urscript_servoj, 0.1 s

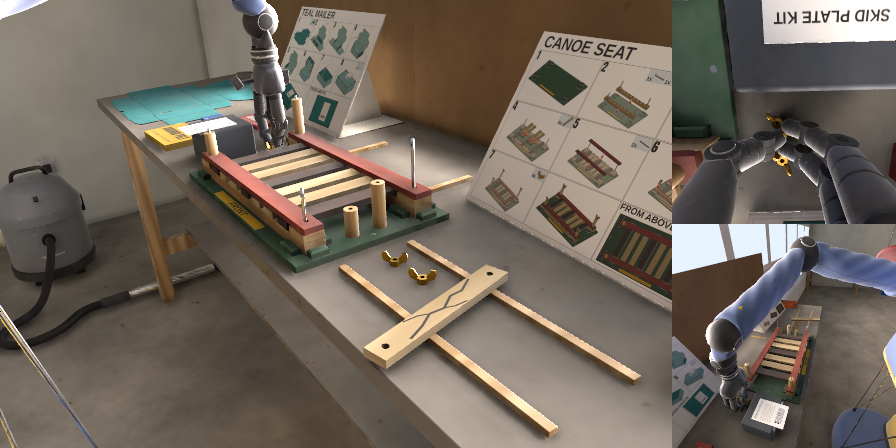R joints 107 -10 -116 75 -66 23 91, 768 279 841, 0 0 -100, 8 100 0, 0, tips 0 -9 175, 15 6 177, -15 2 176. Torso joints 592. Base. Camera 256 -957 1244, 42 80 -43, 86 -50 -8
servoj([1.8609, -0.1814, -2.0203, 1.3026, -1.1537, 0.4020, 1.5875])
rq_move(255)
set_thumb([0.000, -0.009, 0.175])
set_index([0.015, 0.006, 0.177])
set_middle([-0.015, 0.002, 0.176])
set_torso([0.592])
set_base([0.000, 0.000, 0.0000])

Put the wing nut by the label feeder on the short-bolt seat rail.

servoj([1.8618, -0.1808, -2.0196, 1.3036, -1.1541, 0.4022, 1.5876])
set_thumb([0.000, 0.006, 0.168])
set_index([0.015, -0.007, 0.171])
set_middle([-0.015, -0.006, 0.171])
set_base([0.000, 0.000, -0.0001])
